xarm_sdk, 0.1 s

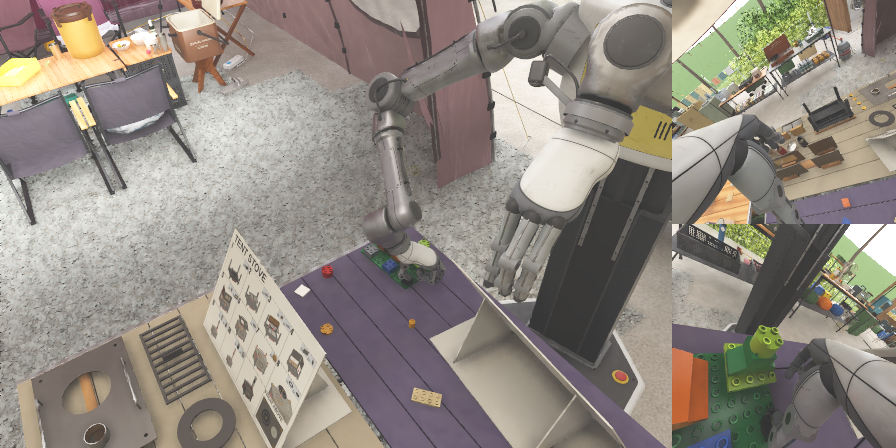R 323 -311 19, 1 -1 -100, -58 81 -2, 34, tips 14 18 123, 16 89 130, 7 47 80, -11 44 71. L 657 49 624, 0 0 -100, -100 0 0, 104, tips 9 10 133, 25 -112 135, 7 -113 135, -11 -113 131. Base. Camera 1090 192 1057, -51 -54 -67, -68 73 -7
right.set_servo_cartesian([322.8, -311.4, 19.3, -179.0, 0.3, -144.5])
right.set_gripper_position(279)
right.move_thumb(14.2, 17.9, 123.4)
right.move_index(15.8, 89.1, 129.6)
right.move_middle(6.7, 47.2, 80.0)
right.move_ring(-10.6, 43.6, 70.9)
left.set_servo_cartesian([656.6, 48.8, 623.9, 180.0, -0.1, -90.0])
left.set_gripper_position(850)
left.move_thumb(8.8, 9.9, 133.1)
left.move_index(24.9, -112.4, 134.9)
left.move_middle(6.5, -112.6, 135.3)
left.move_ring(-11.3, -113.2, 131.3)
base.move(0.0, 0.0, 0.0)

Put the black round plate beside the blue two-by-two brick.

right.set_servo_cartesian([322.6, -314.8, 4.2, -181.7, -0.1, -144.4])
right.set_gripper_position(377)
right.move_thumb(12.3, 5.5, 125.9)
right.move_index(15.9, 89.0, 129.6)
right.move_middle(6.7, 47.2, 80.1)
right.move_ring(-10.6, 43.7, 70.6)
left.set_servo_cartesian([658.9, 46.9, 623.2, 179.8, 0.1, -90.0])
